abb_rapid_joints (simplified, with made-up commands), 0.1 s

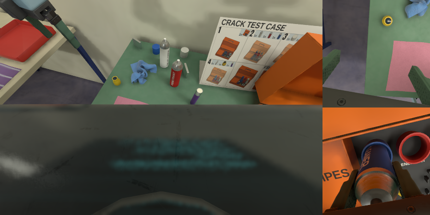R joints 110 114 -98 100 88 -84 2, 222 -671 120, 1 -1 -100, -28 -96 0, 51. L joints 131 59 -97 104 -76 96 -159, 464 321 299, 7 -4 -100, -42 -91 0, 110. Torso joints 474. Base. Head 0 66. Camera 126 2 521, 41 0 -91, 0 -100 0
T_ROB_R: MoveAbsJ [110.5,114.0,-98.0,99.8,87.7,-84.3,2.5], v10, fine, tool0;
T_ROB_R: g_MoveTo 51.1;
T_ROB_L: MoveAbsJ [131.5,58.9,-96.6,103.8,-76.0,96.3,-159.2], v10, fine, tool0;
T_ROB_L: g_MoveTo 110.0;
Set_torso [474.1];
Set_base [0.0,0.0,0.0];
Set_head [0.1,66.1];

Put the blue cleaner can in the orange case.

T_ROB_R: MoveAbsJ [110.4,114.0,-99.7,99.7,87.8,-82.3,2.3], v80, fine, tool0;
T_ROB_R: g_MoveTo 41.1;
T_ROB_L: MoveAbsJ [131.6,58.5,-96.5,103.7,-76.0,96.5,-159.0], v20, fine, tool0;
Set_base [-0.1,0.0,0.0];
Set_head [0.2,65.9];
